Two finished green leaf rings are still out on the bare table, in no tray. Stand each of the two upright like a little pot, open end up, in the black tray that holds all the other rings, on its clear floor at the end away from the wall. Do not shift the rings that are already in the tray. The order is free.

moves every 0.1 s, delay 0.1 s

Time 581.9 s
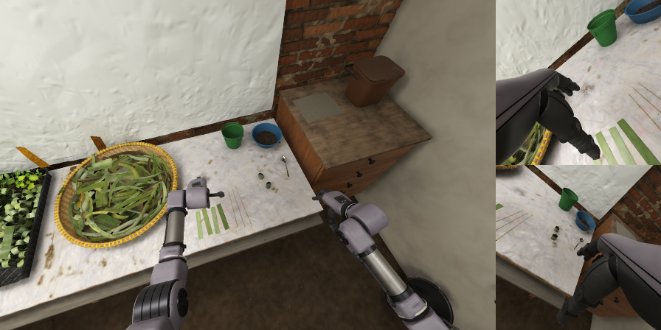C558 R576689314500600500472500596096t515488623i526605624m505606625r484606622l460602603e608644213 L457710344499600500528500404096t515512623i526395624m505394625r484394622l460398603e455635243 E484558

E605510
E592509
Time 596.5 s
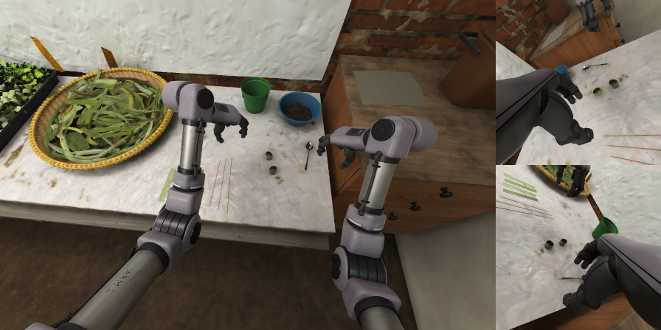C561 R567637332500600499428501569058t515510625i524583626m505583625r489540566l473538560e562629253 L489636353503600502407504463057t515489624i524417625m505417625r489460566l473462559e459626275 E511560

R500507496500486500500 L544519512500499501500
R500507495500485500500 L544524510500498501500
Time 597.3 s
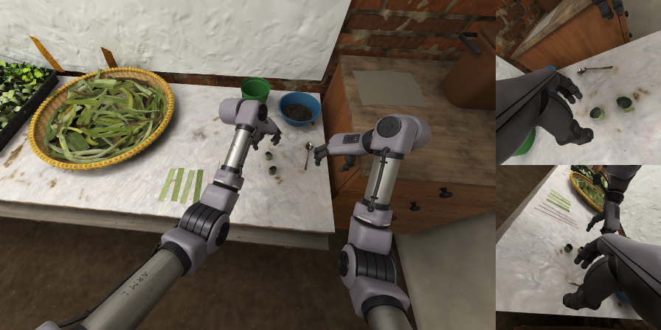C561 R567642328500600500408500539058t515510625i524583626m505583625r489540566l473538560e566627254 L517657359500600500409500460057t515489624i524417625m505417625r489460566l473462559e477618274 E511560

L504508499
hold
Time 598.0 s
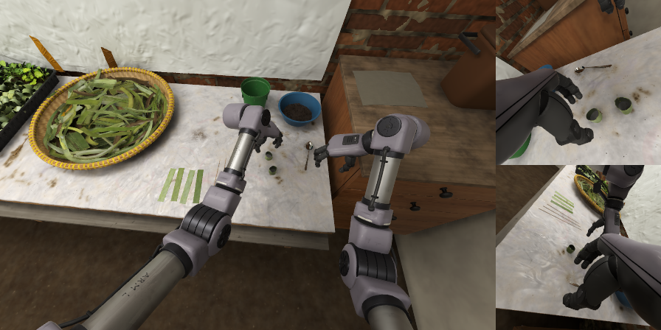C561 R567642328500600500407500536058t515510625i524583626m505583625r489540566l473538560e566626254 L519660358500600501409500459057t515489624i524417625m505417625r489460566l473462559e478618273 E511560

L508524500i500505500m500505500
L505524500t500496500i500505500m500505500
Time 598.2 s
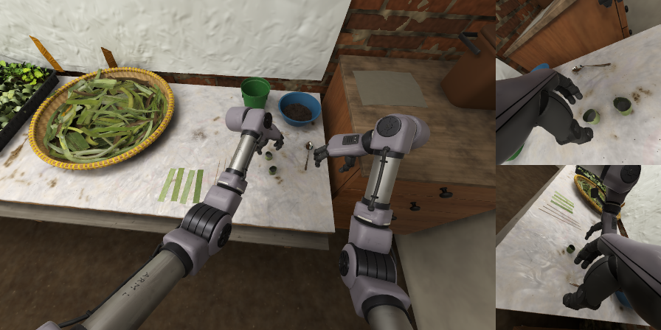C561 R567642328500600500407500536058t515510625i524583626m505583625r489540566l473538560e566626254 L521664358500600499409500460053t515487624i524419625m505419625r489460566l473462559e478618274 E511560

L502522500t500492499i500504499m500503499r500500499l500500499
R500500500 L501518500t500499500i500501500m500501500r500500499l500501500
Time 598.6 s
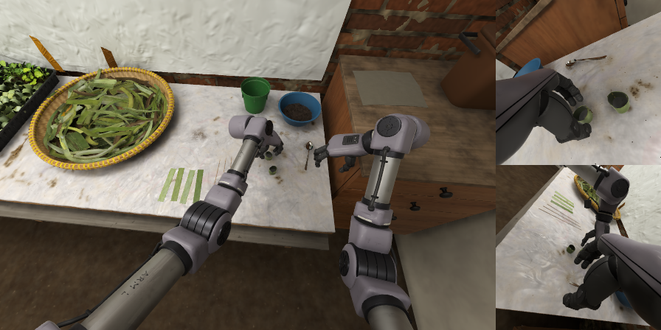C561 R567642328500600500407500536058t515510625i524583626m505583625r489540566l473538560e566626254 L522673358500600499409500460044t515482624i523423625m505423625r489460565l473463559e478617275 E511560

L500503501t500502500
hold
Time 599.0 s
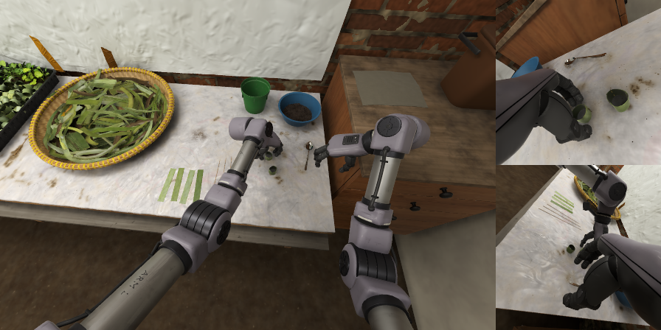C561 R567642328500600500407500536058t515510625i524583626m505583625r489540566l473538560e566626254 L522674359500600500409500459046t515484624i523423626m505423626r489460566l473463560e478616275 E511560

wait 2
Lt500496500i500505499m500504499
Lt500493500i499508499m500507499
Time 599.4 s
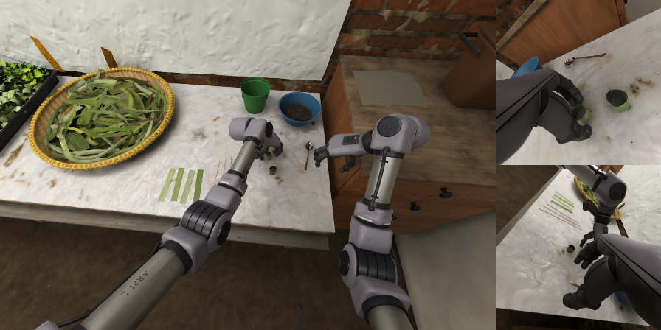C561 R567642328500600500407500536058t515510625i524583626m505583625r489540566l473538560e566626254 L522674358500600500409500459046t515484624i523423626m505423626r489460566l473463560e478617275 E511560

Lt500490500i499511500m500510500
Lt500496500i500504500m500504500
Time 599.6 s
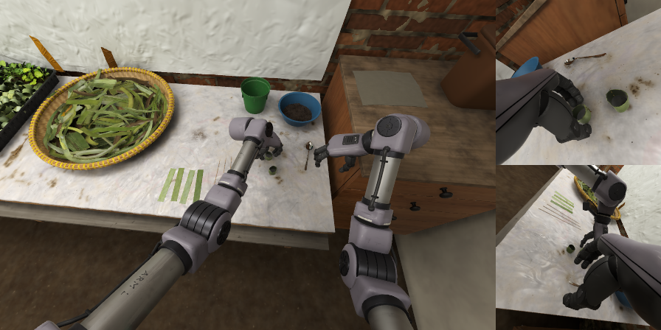C561 R567642328500600500407500536058t515510625i524583626m505583625r489540566l473538560e566626254 L522674358500600500409500459038t515480624i523427625m505427625r489460566l473463560e478617275 E511560

Lt500497500i500504500m500504500
Lt500497500m500503500
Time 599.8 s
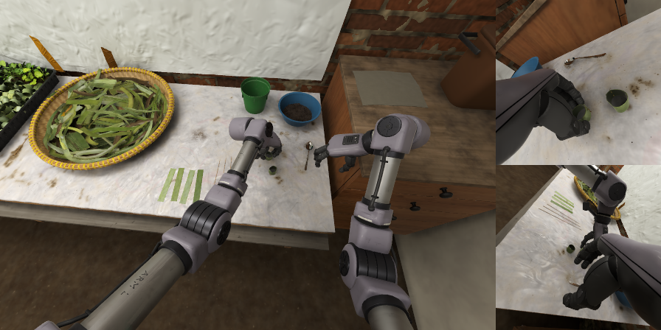C561 R567642328500600500407500536058t515510625i524583626m505583625r489540566l473538560e566626254 L522674358500600500409500459028t515475624i522432625m505432625r489460566l473463560e478617275 E511560

Lt500496500
Li500502500m500501500r500500499l500500499
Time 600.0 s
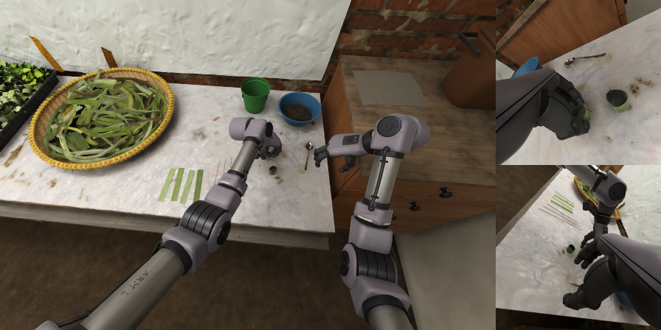C561 R567642328500600500407500536058t515510625i524583626m505583625r489540566l473538560e566626254 L522674358500600500409500459026t515475624i522433625m505433625r489460566l473463560e478617275 E511560

Lt501496499m500501499r500500497l500500497
Lt501494499i500504499m500503499
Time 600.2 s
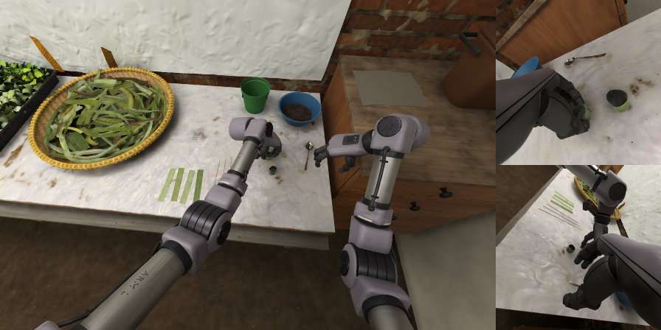C561 R567642328500600500407500536058t515510625i524583626m505583625r489540566l473538560e566626254 L522674358500600500409500459025t515474625i522434625m505434625r489460566l473463560e478617275 E511560

L500497500m500504499r500500497l500500497
L499490500500501500500t500495499r500500497l500500498
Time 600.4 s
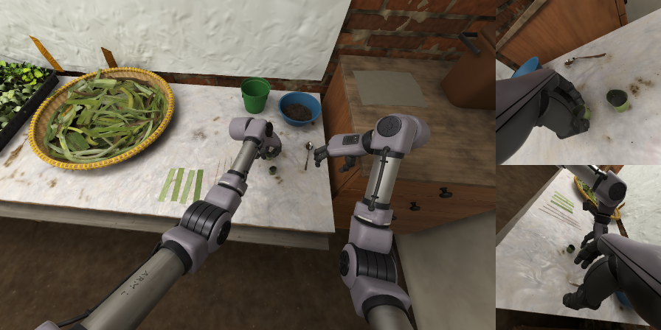C561 R567642328500600500407500536058t515510625i524583626m505583625r489540566l473538560e566626254 L522674358500600500409500459024t515473624i522434625m505434625r489460564l473463558e478617275 E511560

R495501502 L498481500500502500500r500500497l500500498
R486502506500499500500 L496472499500503500500l500499498
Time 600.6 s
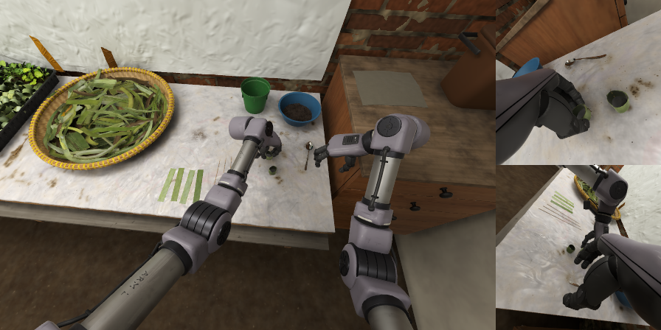C561 R567642328500600500407500536058t515510625i524583626m505583625r489540566l473538560e566626254 L522673358500600500408500460023t515473624i522435625m505435625r489460562l473463556e478617275 E511560

R474504510500498500500 L491463498500503500500r500499498
R464506514500498500500 L483457497500504500500
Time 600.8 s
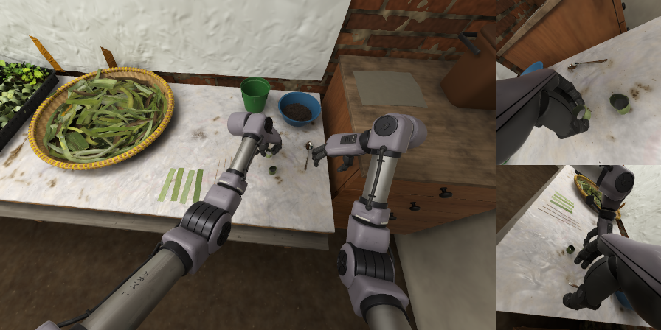C561 R565643329500600500407500536058t515510625i524583626m505583625r489540566l473538560e564626255 L521667358500600500408500462023t515473624i522435625m505435625r489460561l473462555e478617274 E511560

R458510516500497500500 L474456495500505500500
R455513517500497500500 L466460493499505500500
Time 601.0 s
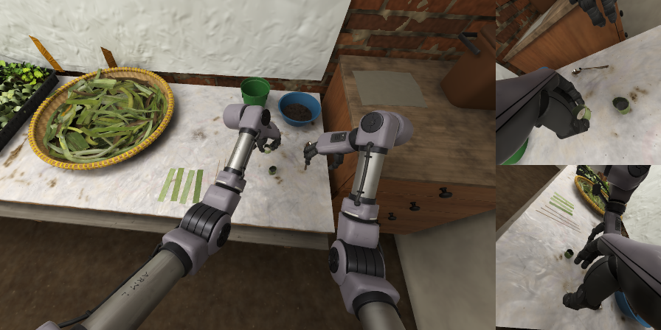C561 R557644332500600500406500534058t515510625i524583626m505583625r489540566l473538560e558625257 L518658357500600500407500464023t515473624i522435625m505435625r488459559l473462554e477618274 E511560

R455516516501497500500 L460466491499505500500
R456518515501497500500 L455472490499505500500
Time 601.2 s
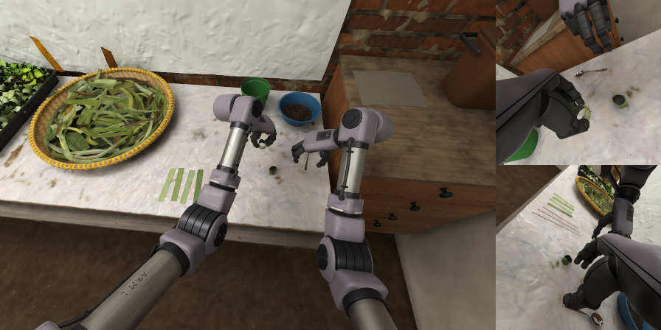C561 R548647335500600499405500532058t515510625i524583626m505583625r489540566l473538560e552623258 L512650356500600501405500467023t515473624i522435625m505435625r488459559l473462554e475620274 E511560

R462520512 L456480490499505500500
R470521509500498500500 L459486491499504500500
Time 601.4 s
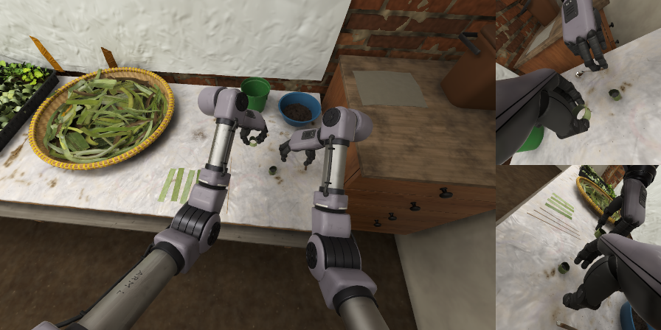C561 R539650339500600500405500530058t515510625i524583626m505583625r489540566l473538560e546622260 L503643354500600501404500471023t515473624i522435625m505435625r488459559l473462554e470622275 E511560

R479519506 L466491493499503500500
R486515504501499500500 L472494494499503500500
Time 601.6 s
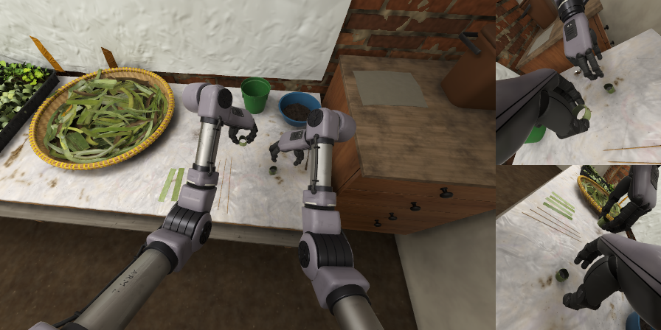C561 R532655341500600499404500529058t515510625i524583626m505583625r489540566l473538560e542620260 L494640352500600501404500474023t515473624i522435625m505435625r488459559l473462554e464624275 E511560

R492509502 L482497496
R497504500 L492499499
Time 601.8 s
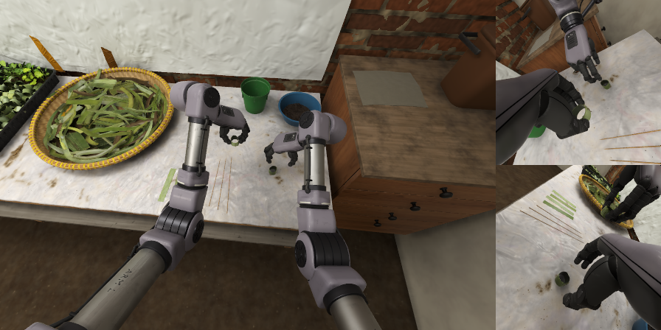C561 R529658342500600500404500528058t515510625i524583626m505583625r489540566l473538560e540620260 L488639351500600500403500476023t515473624i522435625m505435625r488459559l473462554e460625276 E511560

R500501500 L499500500
hold
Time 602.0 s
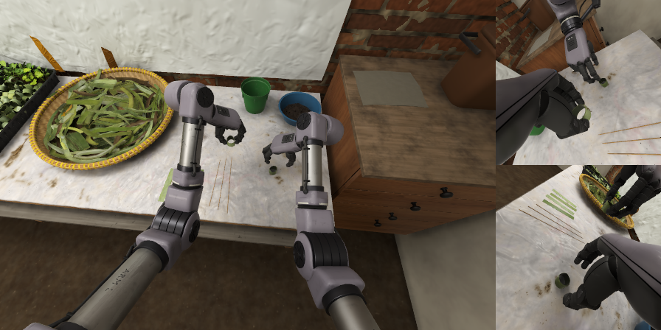C561 R528659342500600500404500528058t515510625i524583626m505583625r489540566l473538560e540620260 L486639350500600500403500476023t515473624i522435625m505435625r488459559l473462554e458626276 E511560

hold
R495509500t500503500i500497500m500496500
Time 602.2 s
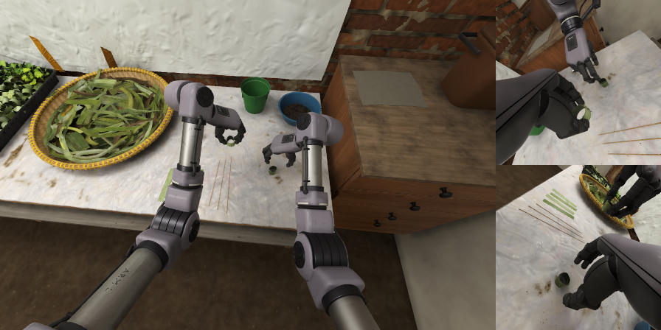C561 R528659342500600500404500528058t515510625i524583626m505583625r489540566l473538560e539620260 L486639350500600500403500476023t515473624i522435625m505435625r488459559l473462554e458625276 E511560

R492518499t500505500i500496500m500495500
R492524498i500496500m500495500
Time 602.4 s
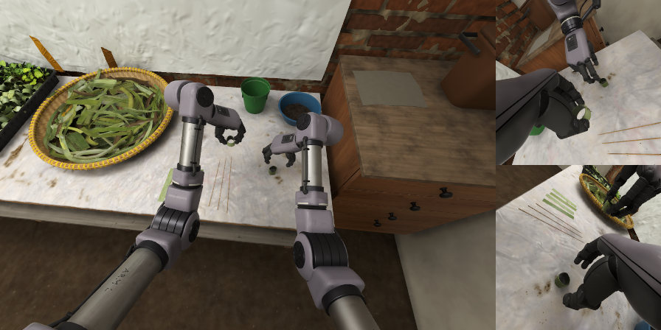C561 R528661342500600500404500528057t515511625i524582626m505583625r489540566l473538560e539620260 L486639350500600500403500476023t515473624i522435625m505435625r488459559l473462554e458625276 E511560

R494525499t500501500i500499500m500499500
R497523500t500505499i500497499m500497499r500500499l500500498
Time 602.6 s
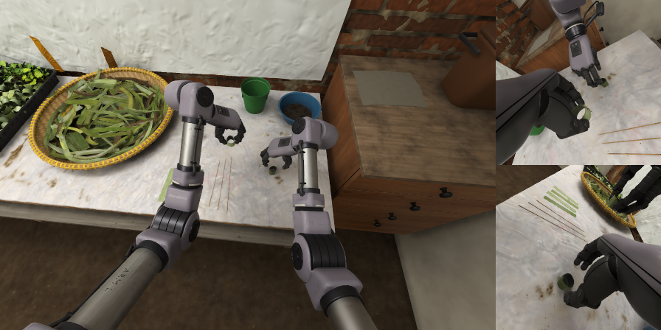C561 R526665341500600500404500528050t515514625i523580626m505579625r489540566l473538560e538621259 L486639350500600500403500476023t515473624i522435625m505435625r488459559l473462554e458625276 E511560

R499518501t500501500i500498500m500499500r500500501l500500499
R500513500t500501500m500499500r500500501
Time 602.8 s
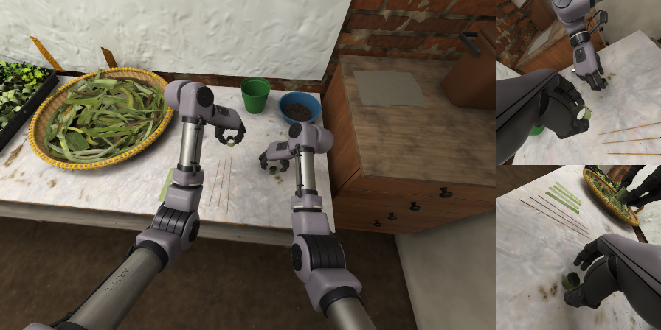C561 R525670341500600500404500528048t515515624i523579625m505578625r489540566l473538559e538621259 L486639350500600500403500476023t515473624i522435625m505435625r488459559l473462554e458625276 E511560

R500507500l500500501
R500504500
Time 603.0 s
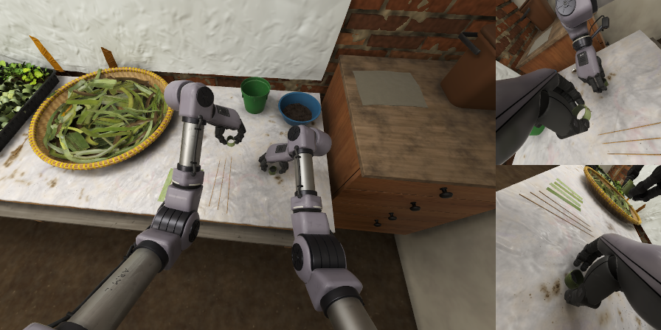C561 R525674341500600500404500528046t515516624i523577626m505577625r489540566l473538559e539621259 L486639350500600500403500476023t515473624i522435625m505435625r488459559l473462554e458625276 E511560

hold
hold
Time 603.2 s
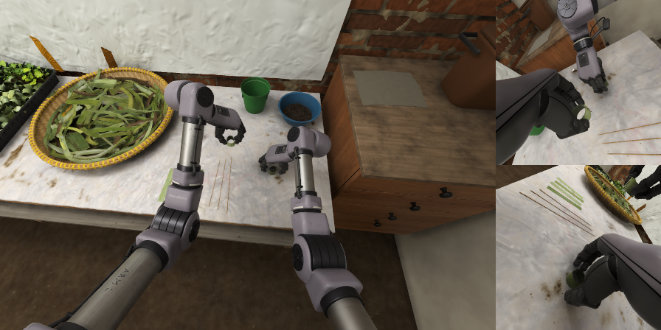C561 R525674341500600500404500528046t515516624i523577626m505577625r489540566l473538559e539621259 L486639350500600500403500476023t515473624i522435625m505435625r488459559l473462554e458625276 E511560

hold
Rt500504500i500496500m500497500
Rt500507500i499492500m500493500
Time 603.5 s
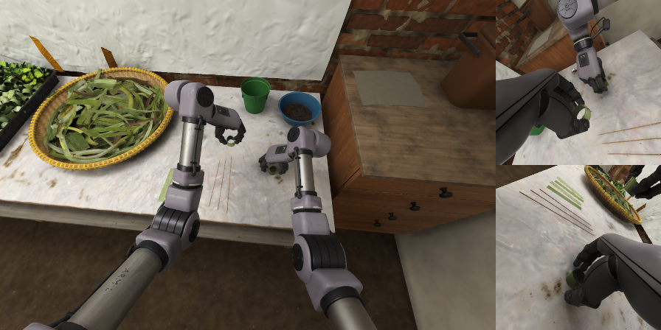C561 R525675341500600500404500528046t515516624i523577626m505577625r489540566l473538560e539622259 L486639350500600500403500476023t515473624i522435625m505435625r488459559l473462554e458625276 E511560

Rt500510500i499490500m500490500
Rt500504500i499494500m500495500
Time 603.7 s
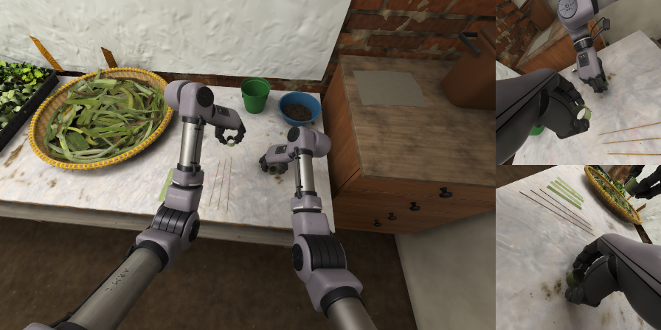C561 R525675341500600500404500528036t515521624i523572626m505573625r489540566l473538560e539622259 L486639350500600500403500476023t515473624i522435625m505435625r488459559l473462554e458625276 E511560

Rt500504500i500496500m500495500
Rt500504500m500497500
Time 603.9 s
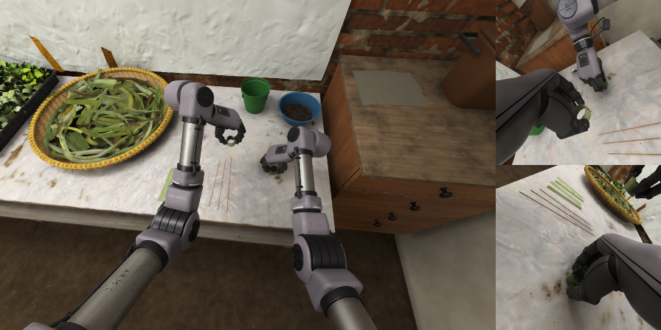C561 R525675341500600500404500528029t515524625i522567626m505568625r489540566l473538560e539622259 L486639350500600500403500476023t515473624i522435625m505435625r488459559l473462554e458625276 E511560

Rt500503499i500496499m500498499r500500499l500500499
Rt500504499i500495499m500498499r500500497l500500498
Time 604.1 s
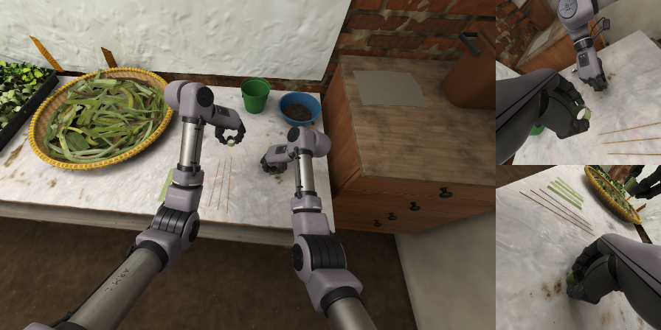C561 R525675341500600500404500528026t515525625i522567626m505567625r489540566l473538560e539622259 L486639350500600500403500476023t515473624i522435625m505435625r488459559l473462554e458625276 E511560

R500496500i500496499l500500497
R500490500500502500500m500498500r500500497
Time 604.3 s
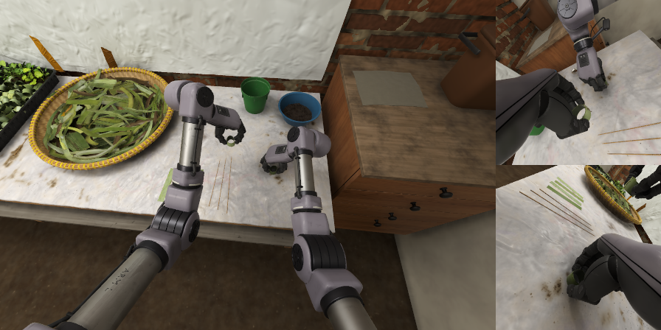C561 R525674341500600500404500528025t515526624i522565625m505566625r489540564l473538558e539622259 L486639350500600500403500476023t515473624i522435625m505435625r488459559l473462554e458625276 E511560

R501481500500504500500t500504499r500501498l500500498
R504472499500505500500r500501498l500501498
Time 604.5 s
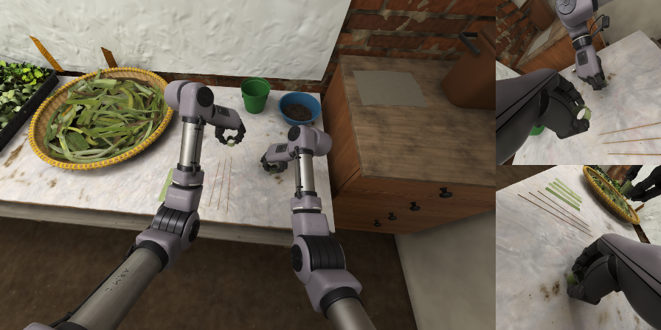C561 R525672341500600500404500530024t515526624i522564625m505566625r489540563l473538557e538622259 L486639350500600500403500476023t515473624i522435625m505435625r488459559l473462554e458625276 E511560

R509464499500507500500r500501498
R516458498499508500500
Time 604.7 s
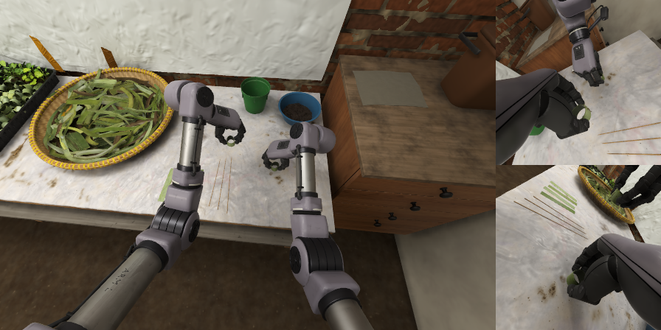C561 R526665341500600501406500533024t515526624i522564625m505566625r489541562l473538555e538623258 L486639350500600500403500476023t515473624i522435625m505435625r488459559l473462554e458625276 E511560

R524456496499509500500t501505499m500498499
R531460495500509500500i500497499r500500499l500500499
